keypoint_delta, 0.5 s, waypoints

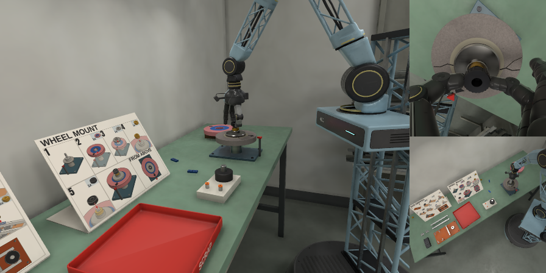R 135 289 1204, 1 100 1, -14 -1 99, 36, tips 0 -32 160, 30 97 175, 0 27 158, -30 96 176. Camera 439, -2 27 96, 100 6 0

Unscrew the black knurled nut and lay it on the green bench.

R496499498530499536471500460t500517491i500497501m500474488r500499500
